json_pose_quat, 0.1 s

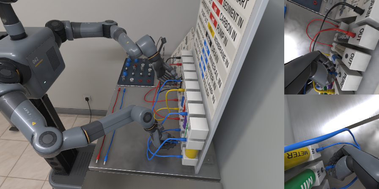R 736 -195 76, 82 33 -46, -27 -48 -83, 4, tips 15 38 123, 25 59 125, 6 58 124, -13 52 121. L 740 28 274, 82 -49 -28, 17 -26 95, 5, tips 15 -37 122, 24 -57 125, 6 -60 125, -13 -50 120. Base. Camera 663 -668 791, -10 74 -67, 99 10 -3
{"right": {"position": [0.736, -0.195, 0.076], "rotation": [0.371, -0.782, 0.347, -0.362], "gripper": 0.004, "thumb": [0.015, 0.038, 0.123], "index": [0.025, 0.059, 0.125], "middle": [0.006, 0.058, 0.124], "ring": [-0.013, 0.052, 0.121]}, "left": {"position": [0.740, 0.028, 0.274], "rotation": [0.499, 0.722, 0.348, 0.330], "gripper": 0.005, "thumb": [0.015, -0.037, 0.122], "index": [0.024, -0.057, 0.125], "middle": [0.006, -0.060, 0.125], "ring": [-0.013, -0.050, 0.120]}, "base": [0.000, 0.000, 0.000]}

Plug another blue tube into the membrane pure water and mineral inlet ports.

{"right": {"position": [0.743, -0.194, 0.076], "rotation": [0.372, -0.781, 0.346, -0.363], "gripper": 0.001, "thumb": [0.019, 0.053, 0.117], "index": [0.024, 0.046, 0.120], "middle": [0.006, 0.053, 0.122]}, "left": {"position": [0.745, 0.027, 0.273], "gripper": 0.000, "thumb": [0.020, -0.055, 0.116], "index": [0.023, -0.045, 0.120], "middle": [0.006, -0.053, 0.122], "ring": [-0.013, -0.050, 0.119]}}
